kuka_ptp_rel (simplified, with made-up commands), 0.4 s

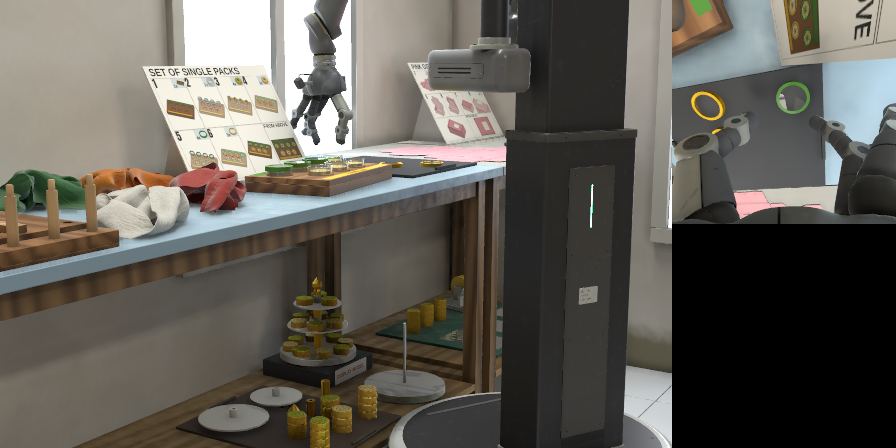R joints -30 54 -26 85 11 59 -35, 658 140 84, -5 -2 -100, 97 25 -6, 70, tips 0 -48 174, 30 125 157, 0 45 177, -30 125 157. Torso joints 794. Base. Camera -1518 1248 277, 87 -45 -17, -46 -89 -1

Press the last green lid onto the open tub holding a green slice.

PTP_REL {A1 -0.13, A2 4.31, A3 0.33, A4 -3.71, A5 1.81, A6 -0.40, A7 3.58}
GRIP(70.0)
